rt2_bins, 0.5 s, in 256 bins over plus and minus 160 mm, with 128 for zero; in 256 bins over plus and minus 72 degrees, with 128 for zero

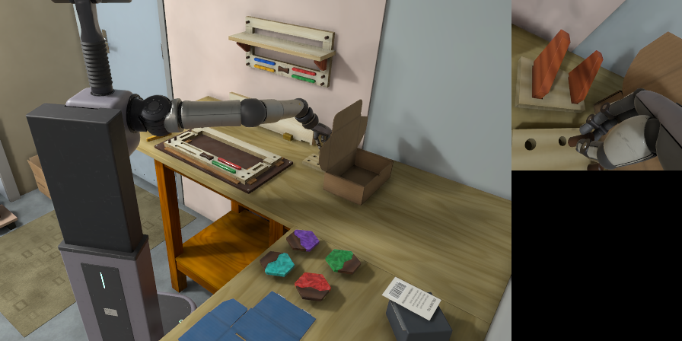R 420 -665 957, 2 -6 -100, 26 -96 6, 4, tips 13 30 104, 20 45 105, 5 47 105, -8 34 49. Base. Camera -1026 -652 1728, 84 14 -53, 17 -98 1

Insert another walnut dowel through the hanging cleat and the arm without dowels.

0 110 220 132 128 128 128 255 128 131 126 128 127 128 128 128 128 128 129 127 128 128 128
